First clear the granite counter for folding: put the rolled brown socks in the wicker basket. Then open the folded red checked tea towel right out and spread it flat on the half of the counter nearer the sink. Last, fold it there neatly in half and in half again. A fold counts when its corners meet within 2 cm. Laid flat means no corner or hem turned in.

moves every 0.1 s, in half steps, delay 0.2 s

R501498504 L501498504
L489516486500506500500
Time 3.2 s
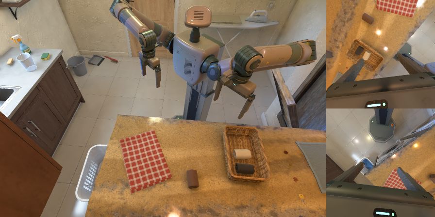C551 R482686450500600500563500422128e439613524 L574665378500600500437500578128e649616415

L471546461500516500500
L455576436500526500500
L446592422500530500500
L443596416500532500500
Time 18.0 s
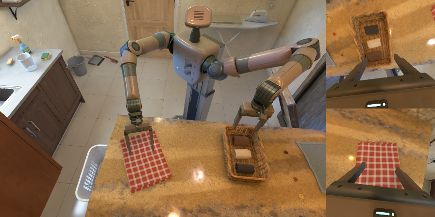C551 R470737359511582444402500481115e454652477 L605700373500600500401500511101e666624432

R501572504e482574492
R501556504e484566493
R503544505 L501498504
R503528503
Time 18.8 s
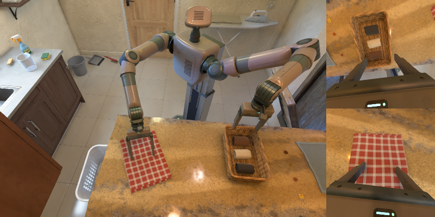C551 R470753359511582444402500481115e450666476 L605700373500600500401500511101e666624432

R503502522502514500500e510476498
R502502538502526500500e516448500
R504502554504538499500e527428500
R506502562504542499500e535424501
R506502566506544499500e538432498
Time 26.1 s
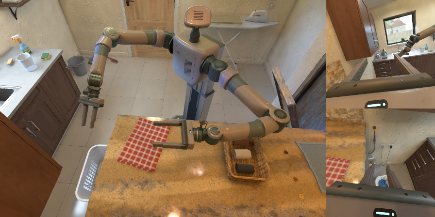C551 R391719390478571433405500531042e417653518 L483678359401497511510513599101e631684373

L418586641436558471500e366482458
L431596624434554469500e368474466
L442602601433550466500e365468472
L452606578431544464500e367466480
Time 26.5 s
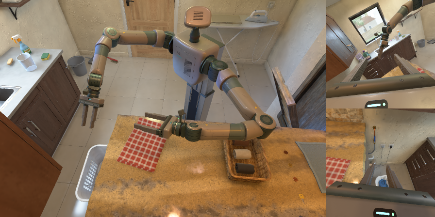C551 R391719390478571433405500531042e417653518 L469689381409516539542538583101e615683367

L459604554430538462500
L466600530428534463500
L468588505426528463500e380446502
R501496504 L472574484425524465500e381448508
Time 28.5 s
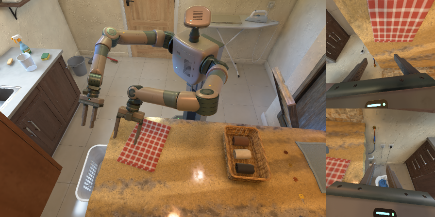C551 R391719390478571433405500531042e417652518 L449715363473576441595512473101e547648376

L508484482474502493500
L507486486478502495500
L506488490483502496500
L505490495
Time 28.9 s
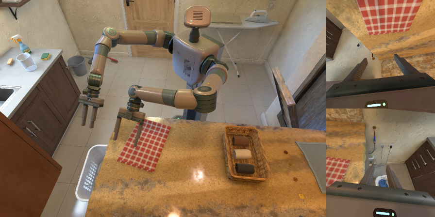C551 R391719390478571433405500531042e417652518 L450712359474567430595504469101e545647378

hold
L504496499498500498500
L502496502
hold
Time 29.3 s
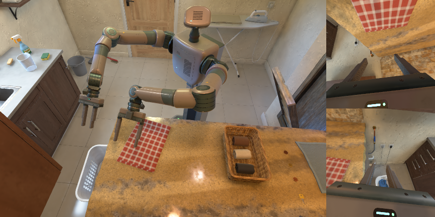C551 R391719390478571433405500531042e417652518 L451711358475562426595500468101e545646378

hold
hold
L486540503500500500480
L472582504500500500460
L460620505
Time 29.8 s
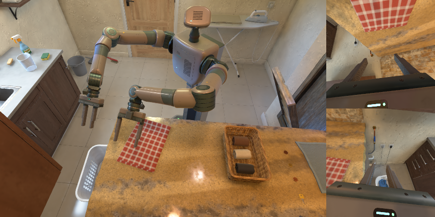C551 R391719390478571433405500531042e417652518 L451711357475562425595500468101e544646378

L454630504498500500481e432584509
L452632506e431586513
L457624507e436584516
L471588506e456564512
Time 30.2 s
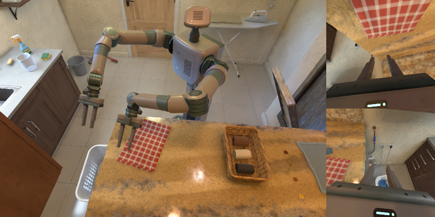C551 R391719390478571433405500531042e417653518 L444729358476562425595499469042e534659379

L485548505e475538508
L497514503500500502500
hold
hold
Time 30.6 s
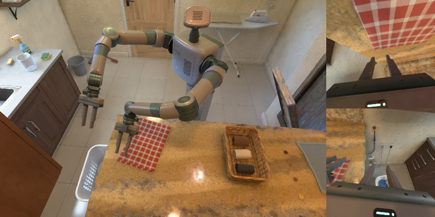C551 R391719390478571433405500531042e417652518 L439743358476561425595499469042e529666381

hold
L502524502
L504546501
L504560501
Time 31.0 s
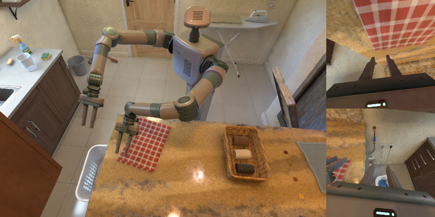C551 R391719390478571433405500531042e417652518 L439743358475562425595500469042e529666381

L504552501
L503532503
hold
hold
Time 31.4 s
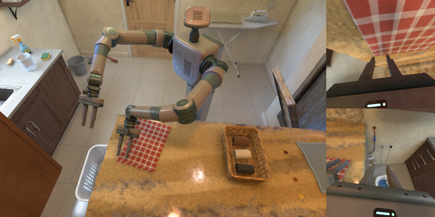C551 R391719390478571433405500531042e417652518 L439751358475562425595500469042e528672380

hold
hold
hold
L506500501500500500490
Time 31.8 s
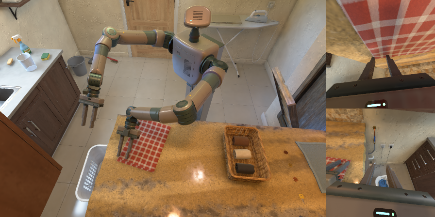C551 R391719390478571433405500531042e417652518 L440753358475561425595500469042e527673380

L510500500500500500490
L514500497502500500490
L516500497502500500490
L518500496502500500490
L518500496500500500490e505498497
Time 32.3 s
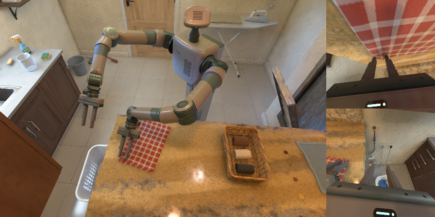C551 R391719390478571433405500531042e417652518 L441753358475561425595500469032e528673380

L518502496500500498490
L516502497500500498490
L514502497500500498494
L514496497500500500494
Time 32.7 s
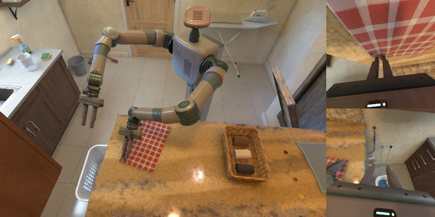C551 R391719390478571433405500531042e417652518 L443753357475561425595500468013e530672379

L529476492502500500495
L546452486
L561432480
L566426481e561452478
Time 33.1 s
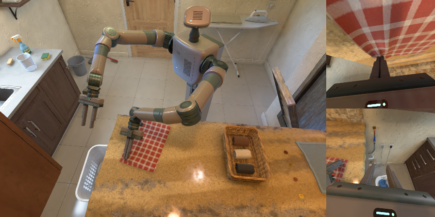C551 R391719390478571433405500531042e417652518 L446750356475562425595500468002e534670377

L550444487
hold
hold
hold
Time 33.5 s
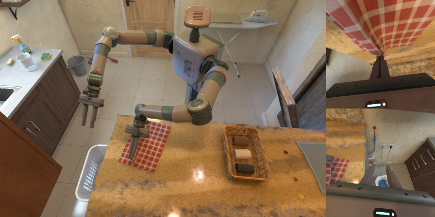C551 R391719390478571433405500531042e417652518 L455741353475562426595500468002e543663373

hold
hold
L503496503
hold
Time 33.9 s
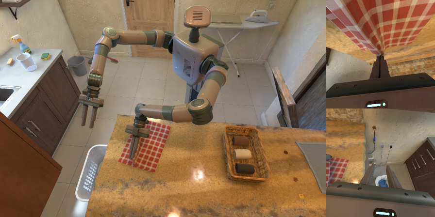C551 R391719390478571433405500531042e417653518 L455741353475562426595500468002e543663374

hold
L535470492502500500500
L569442481504500499500
L602418471508500498500
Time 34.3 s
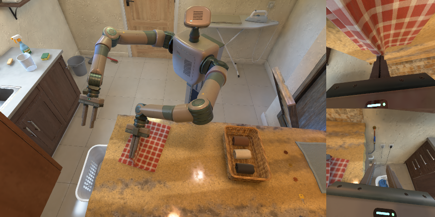C551 R391719390478571433405500531042e417652518 L455740353475562426595500468002e543663373

R512498499 L618416468509500496500e630452476
R539510481 L628430466509498496500e635464479
R567526461 L632446467507498496500e640476484
R592538443 L638470466507498496500e646494486
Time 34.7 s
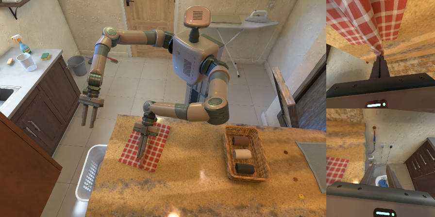C551 R391719389478571433405500531042e417652518 L470729348475565428595500468002e559657369

R603544436 L642486465507500496500e652508491
R607544436 L644496466507500496500
R607542438e555510416 L637500470507500496500
R606542440 L599500482
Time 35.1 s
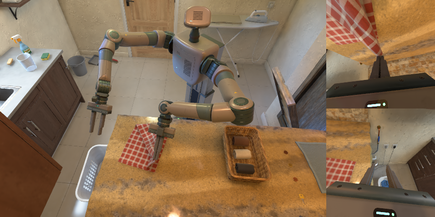C551 R405725380478571433405500531042e422652509 L492724342477568431595500468002e584654367

R606540440 L554500492
R604542440
R601544439
R601544437
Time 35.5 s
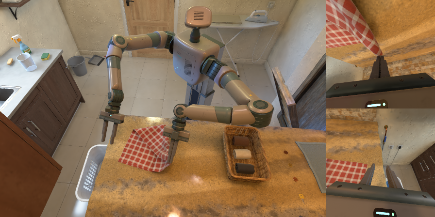C551 R423732370478571433405500531042e431653497 L508724339477570433595500468002e604659367

R602540441500502500500e571540423
R575528459e557528442
R545514480
R514502497498500500500
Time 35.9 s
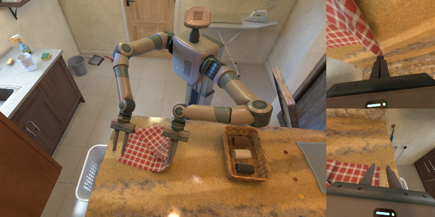C551 R440740358478571433405500532042e444660482 L508724338478571433595500468002e604659367

L497496507500500500500
hold
R501498504
L502498502
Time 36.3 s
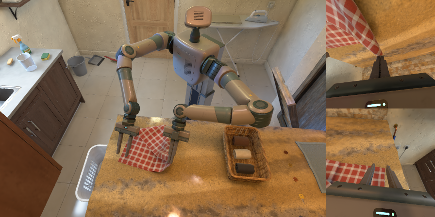C551 R442741357478571433405500532042e445660481 L508724339478571433595500468002e604658367

hold
hold
hold
R503530503e493544495
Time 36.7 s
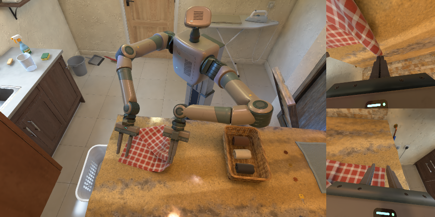C551 R442741357478571433405500532042e445660481 L508724338478571433595500468002e604659367

R505560503e492570490
R507576503
R502564502
R503538503
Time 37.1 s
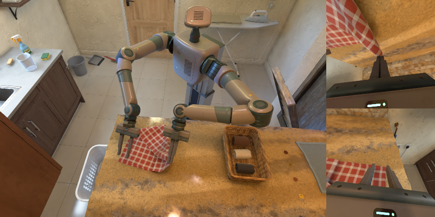C551 R442748357478571433405500531042e444667480 L508724339478571433595500468002e604659367

hold
hold
hold
hold
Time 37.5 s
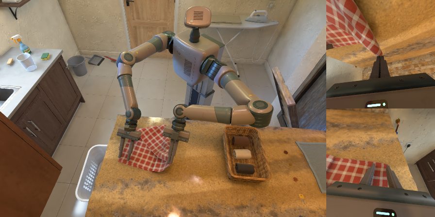C551 R442753357478571433405500531042e443671479 L508724339478571433595500468002e604659367

hold
R505500503500500500490
R509498502500500500490
R514498499500500500490
R516498499500500500490
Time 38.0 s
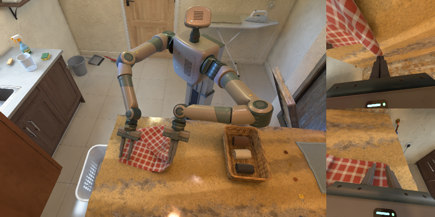C551 R443753357478571433405500532032e443671479 L508724339478571433595500468002e604659367

R518500498500500500490
R516500499500500500490
R514500499500500500490
R513498501500500500494
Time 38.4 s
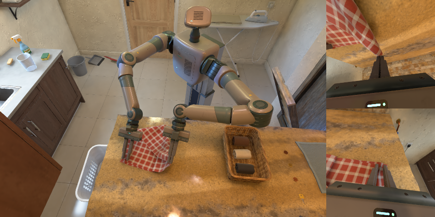C551 R445753356477571433405500532013e445671478 L508724339478571433595500468002e604659367

R511498502
R509494502500500500495
R510474500
R512450499
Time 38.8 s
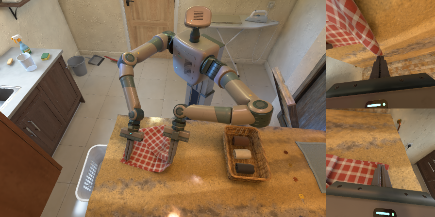C551 R447753355477571433405499532002e446671478 L508724339478571433595500468002e604659367

R514430499
R515426501
R511444502e510470500
hold
